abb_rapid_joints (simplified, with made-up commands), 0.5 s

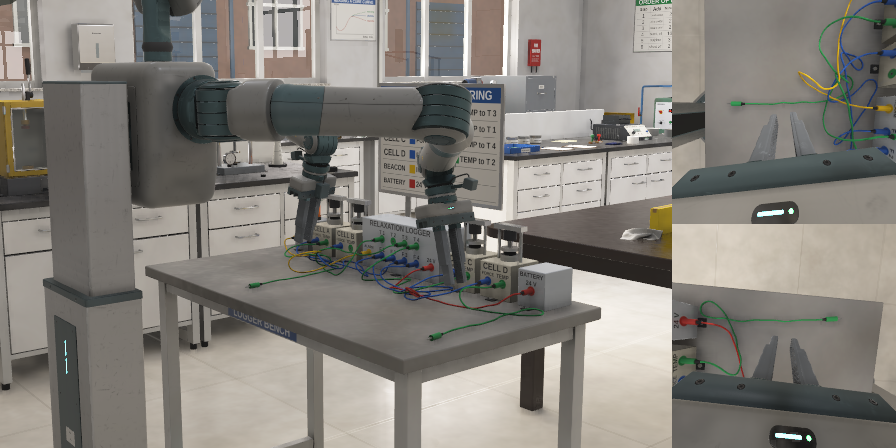R joints 93 60 -113 112 -105 83 -31, 527 -428 99, -1 -25 -97, -100 6 -1, 23. L joints 90 20 -106 111 -93 89 12, 500 94 121, -4 25 -97, 98 18 1, 23. Torso joints 784. Base. Camera -839 -1772 542, 60 78 -17, 79 -61 -1
T_ROB_R: MoveAbsJ [92.8,60.0,-113.2,112.4,-105.3,82.5,-31.2], v10, fine, tool0;
T_ROB_R: g_MoveTo 23.5;
T_ROB_L: MoveAbsJ [90.4,20.0,-106.1,111.3,-93.2,89.4,12.0], v10, fine, tool0;
T_ROB_L: g_MoveTo 23.5;
Set_torso [784.3];
Set_base [0.0,0.0,0.0];

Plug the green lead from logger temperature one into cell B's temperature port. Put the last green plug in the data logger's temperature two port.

T_ROB_R: MoveAbsJ [87.8,72.1,-111.4,112.6,-96.0,82.7,16.5], v300, fine, tool0;
T_ROB_L: MoveAbsJ [81.8,30.8,-105.6,123.8,-92.4,80.4,79.4], v300, fine, tool0;
Set_base [0.1,0.1,0.0];
